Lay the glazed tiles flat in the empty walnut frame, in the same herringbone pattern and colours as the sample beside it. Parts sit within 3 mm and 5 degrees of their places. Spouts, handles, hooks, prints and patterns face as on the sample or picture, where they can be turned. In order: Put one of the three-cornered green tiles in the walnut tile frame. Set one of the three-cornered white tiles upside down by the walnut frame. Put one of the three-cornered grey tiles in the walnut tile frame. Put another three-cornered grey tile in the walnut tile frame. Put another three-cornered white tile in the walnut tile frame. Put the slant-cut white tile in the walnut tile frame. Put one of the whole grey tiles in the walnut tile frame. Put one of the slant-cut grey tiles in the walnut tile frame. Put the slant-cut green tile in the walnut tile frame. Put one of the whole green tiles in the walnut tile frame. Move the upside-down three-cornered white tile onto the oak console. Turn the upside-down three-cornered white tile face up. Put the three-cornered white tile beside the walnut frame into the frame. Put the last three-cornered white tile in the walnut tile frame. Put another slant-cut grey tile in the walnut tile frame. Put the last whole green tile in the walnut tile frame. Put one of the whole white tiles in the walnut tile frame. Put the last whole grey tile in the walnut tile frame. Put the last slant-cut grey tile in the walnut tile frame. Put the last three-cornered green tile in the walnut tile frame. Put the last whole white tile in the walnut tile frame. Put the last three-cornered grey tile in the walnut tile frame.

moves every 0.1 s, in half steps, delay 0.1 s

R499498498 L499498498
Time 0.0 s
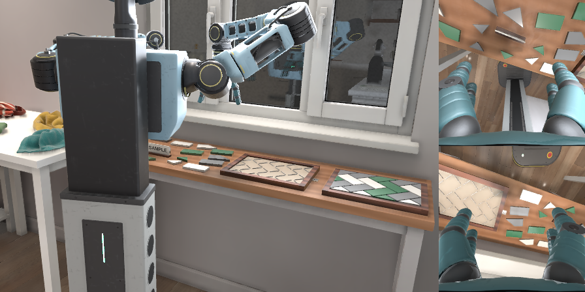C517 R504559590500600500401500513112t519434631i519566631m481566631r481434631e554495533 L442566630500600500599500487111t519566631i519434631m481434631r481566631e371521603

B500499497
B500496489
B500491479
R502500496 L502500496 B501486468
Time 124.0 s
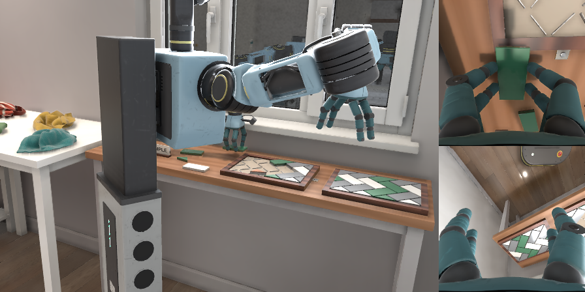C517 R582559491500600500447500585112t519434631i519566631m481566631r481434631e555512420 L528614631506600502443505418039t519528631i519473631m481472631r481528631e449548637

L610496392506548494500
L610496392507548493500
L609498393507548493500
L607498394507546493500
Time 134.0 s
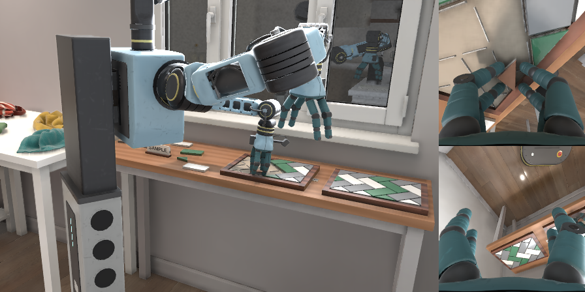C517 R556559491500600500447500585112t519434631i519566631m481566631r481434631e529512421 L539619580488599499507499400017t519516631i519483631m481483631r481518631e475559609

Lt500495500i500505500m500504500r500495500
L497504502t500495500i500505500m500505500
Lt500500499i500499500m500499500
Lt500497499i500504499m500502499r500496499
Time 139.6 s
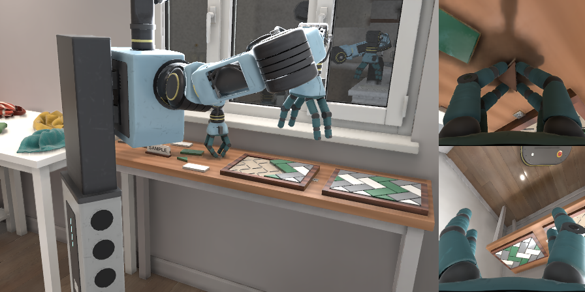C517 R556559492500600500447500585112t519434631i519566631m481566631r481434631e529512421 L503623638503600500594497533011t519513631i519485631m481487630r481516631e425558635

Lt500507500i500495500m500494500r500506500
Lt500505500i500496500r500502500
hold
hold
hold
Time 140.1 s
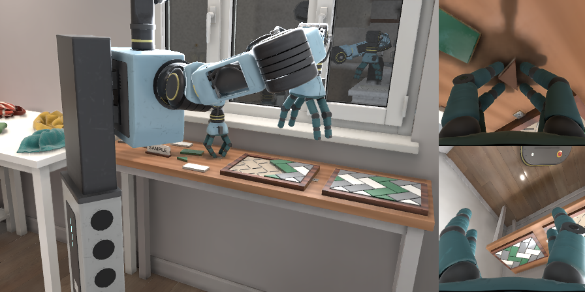C517 R556559492500600500447500585112t519434631i519566631m481566631r481434631e529512421 L503623638503600500594497533022t519519631i519480631m481481630r481520631e425558635

L499492498t500501500i500499500m500498500r500501500
L499484498501498502500
L499470498508496509500
L499462496518492517500
L504462492536486531500
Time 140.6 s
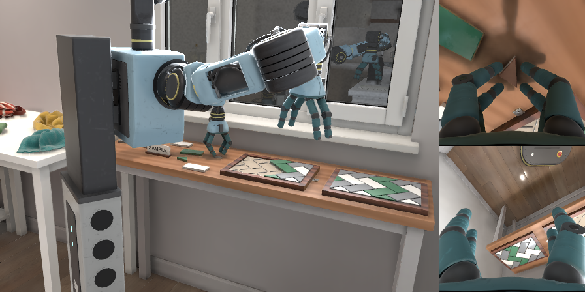C517 R556559492500600500447500585112t519434631i519566631m481566631r481434631e529512421 L503619638499600504594499535024t519520631i519480631m481479631r481521631e427557635

L507470488552480542500
L508478487564476549500e616504475
L509486484570474550500e627490467
L507492486573476547500e633478458
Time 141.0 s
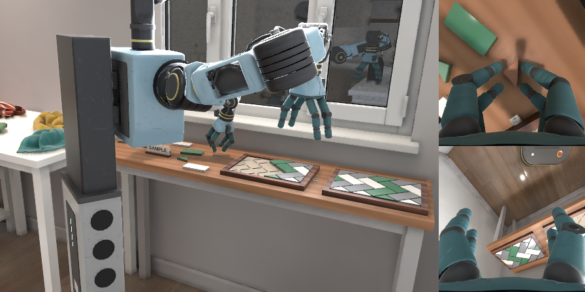C517 R556559492500600500447500585112t519434631i519566631m481566631r481434631e529512421 L504615637472590534587509548024t519520631i519480631m481479631r481521631e444557632

L507498486575478546500e642460446
L505502487578480544500e646450426
L504500492577484542500e643454404
L503496498566488533500e615474403
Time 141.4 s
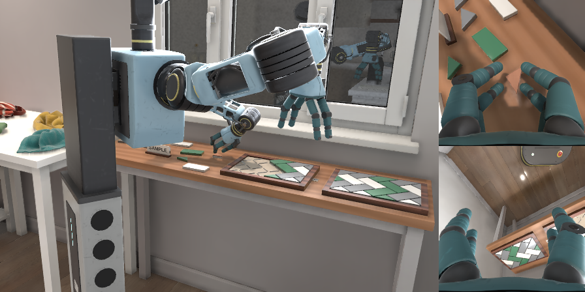C517 R556559491500600500447500585112t519434631i519566631m481566631r481434631e529513421 L504615635445556562578507563024t519520631i519480631m481479631r481521631e468550620

L503494501549492523500e577488417
L500496500528496510500
hold
hold
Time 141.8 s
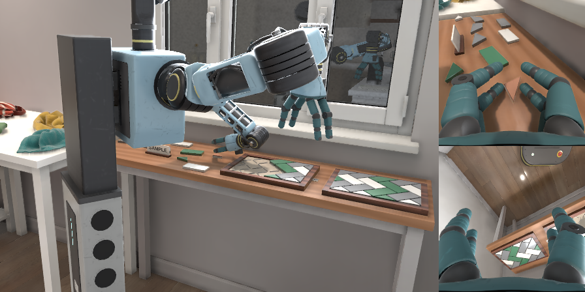C517 R556559491500600500447500585112t519434631i519566631m481566631r481434631e529512421 L505614635438535570575500566024t519520631i519480631m481479631r481521631e478549610

hold
hold
hold
hold
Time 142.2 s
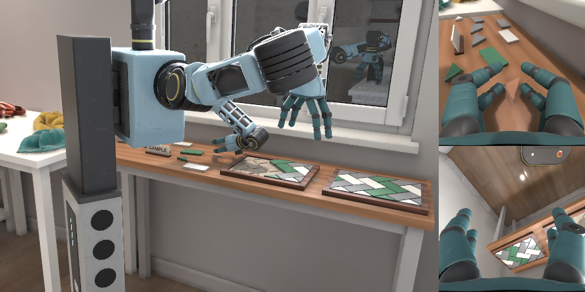C517 R556559491500600500447500585112t519434631i519566631m481566631r481434631e529513420 L505614635438535570575500566024t519520631i519480631m481479631r481521631e478549610

hold
L496500501
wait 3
L498510501500490500500
L499520503500482500500
L499528503500478500500
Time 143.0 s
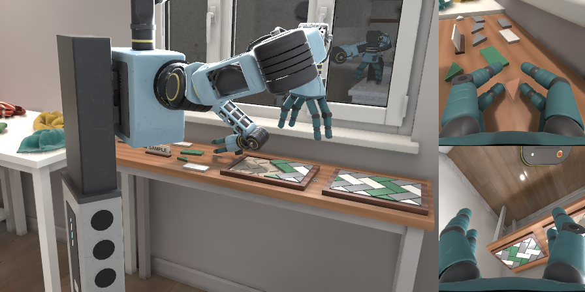C517 R556559491500600500447500585112t519434631i519566631m481566631r481434631e529513420 L505615635435535567572500570024t519520631i519480631m481479631r481521631e479551608

L499528503500484500500
L498522501
L497516499
hold
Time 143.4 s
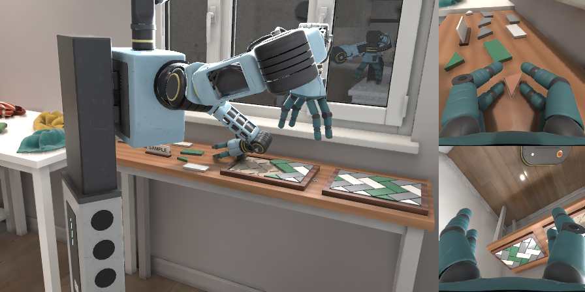C517 R557559491500600500447500585112t519434631i519566631m481566631r481434631e529513420 L505620635430535562566500575024t519520631i519480631m481479631r481521631e480557602

hold
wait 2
L497502502
hold
hold
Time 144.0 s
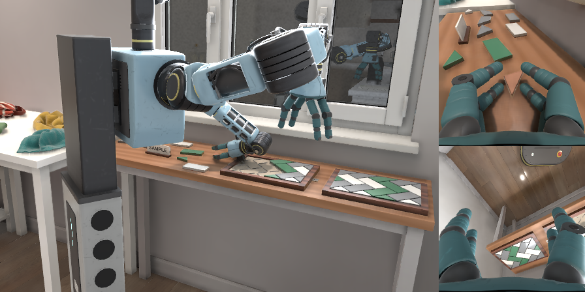C517 R556559491500600500447500585112t519434631i519566631m481566631r481434631e529513420 L505620635430535562567500575024t519520631i519480631m481479631r481521631e480557602

L497500499
hold
L497500499500498500500
Lm500500501r500500501
hold
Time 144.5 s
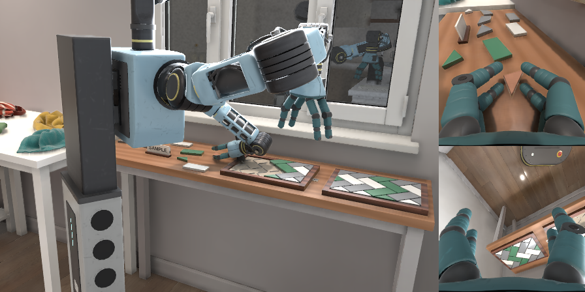C517 R556559491500600500447500585112t519434631i519566631m481566631r481434631e529513420 L505621635430535562566500575024t519520631i519480631m481479631r481521631e480558601

hold
hold
L496502501
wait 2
Lt500496500i500505500m500506500r500494500
hold
Lt500496500
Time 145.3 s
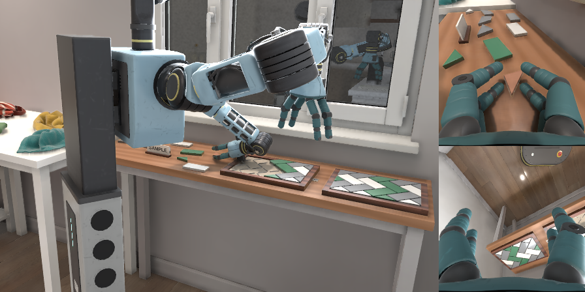C517 R556559491500600500447500585112t519434631i519566631m481566631r481434631e529512421 L505620635430535562566500575020t519518631i519481631m481481632r481520632e480558601

Lt500496500i500505500m500506499r500493499
Lt500496500i500505500m500507499r500493499
Lt500496500i500505500r500493499
Lt500496500i500505500m500506500r500493499
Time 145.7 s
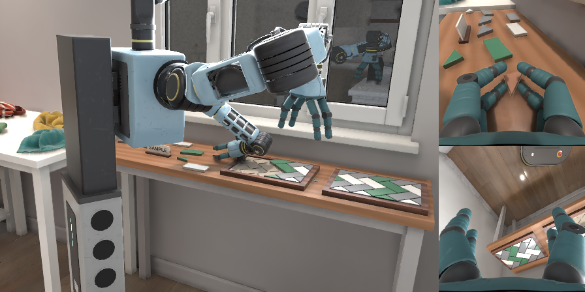C517 R556559491500600500447500585112t519434631i519566631m481566631r481434631e529512421 L505620635430535562566500575010t519513631i519487631m481486631r481516632e480558601

Lt500496500i500505500m500501500r500498499
Lt500496500i500505500m500500499
Lt500496500i500505500m500500499
Lt500496500i500504500
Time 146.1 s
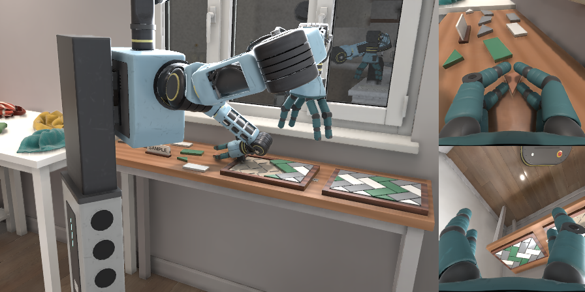C517 R556559491500600500447500585112t519434631i519566631m481566631r481434631e529512421 L505620635430535562566500575000t519509631i519493631m481487631r481516632e480558601

Lt500499500i500502499m500503499r500496499
Lt500497498i500506497m500508497r500491497
Lt500498498i500504497m500506498r500493497
Li500504498r500493498
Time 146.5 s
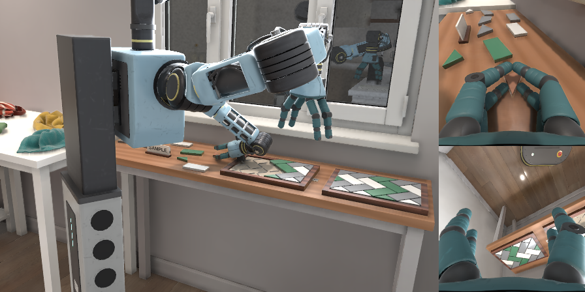C517 R556559491500600500447500585112t519434631i519566631m481566631r481434631e529512421 L505620635430535562566500575000t519507631i519494631m481488631r481515631e480558601

hold
hold
L496494501496500493500
L494486502493500486500
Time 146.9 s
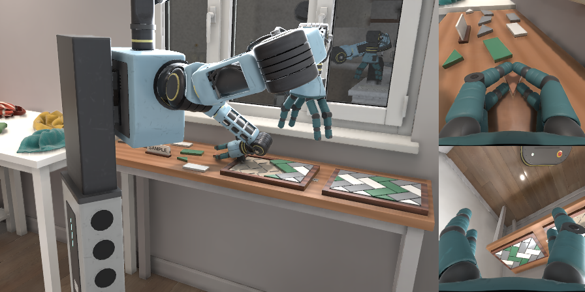C517 R556559491500600500447500585112t519434631i519566631m481566631r481434631e529513421 L505620635430535562566500575000t519507630i519494630m481488631r481515632e480557602

L491482504489500473500
L488482503488500465500
L485484503485500457500
L487486502484500455500
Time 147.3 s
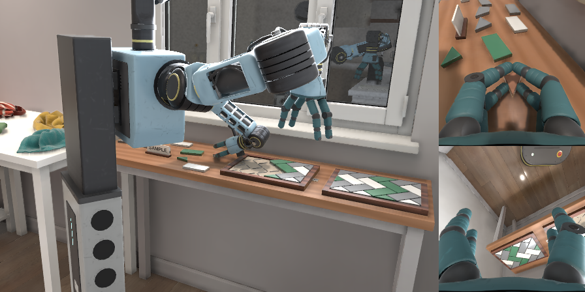C517 R556559491500600500447500585112t519434631i519566631m481566631r481434631e529513420 L504618636437549560566494575000t519507630i519494630m481488631r481515631e474548615

L488488503483498453500
L488490503483498453500
L488492503483498453500
L488494503484500455500
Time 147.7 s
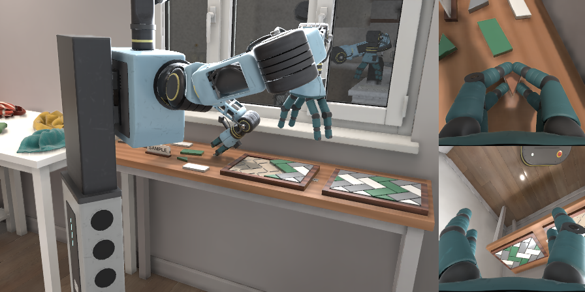C517 R556559491500600500447500585112t519434631i519566631m481566631r481434631e529513420 L503617636454570554563483576000t519507630i519494630m481488631r481515631e462540627

L488494503484500455500
L488496503484498455500
L489498502483498453500
L489500502483500453500
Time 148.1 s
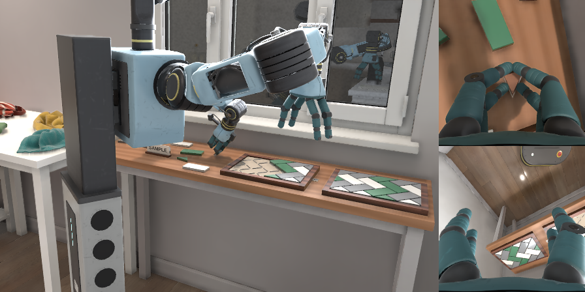C517 R556559491500600500447500585112t519434631i519566631m481566631r481434631e529513420 L501617636475585547557474578000t519507630i519494630m481488631r481515631e448537635

L491500504483500453500
L491502504484500455500
L489504502484500455500
L491504501484500455500
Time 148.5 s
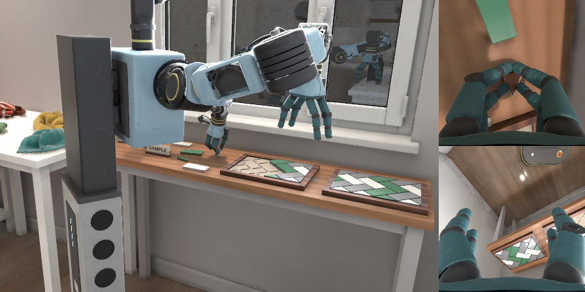C517 R556559492500600500447500585112t519434631i519566631m481566631r481434631e529513420 L501617637499592538548467581000t519507630i519494630m481488631r481515631e432537639

L491506501484500455500
L491506501483500453500
L492508503483500453500
L494508502484500455500
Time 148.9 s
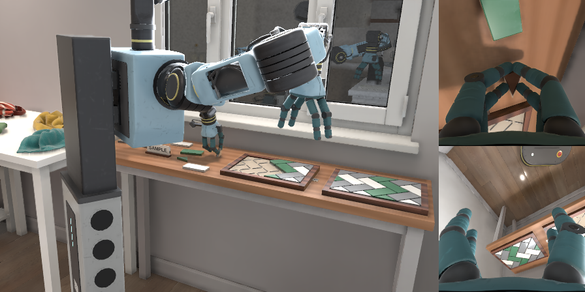C517 R556559492500600500447500585112t519434631i519566631m481566631r481434631e529513421 L500618637525592529539463584000t519507630i519494630m481488631r481515631e416538639

L494508502488500465500
L494508499491500472500
L497510499
L499512498
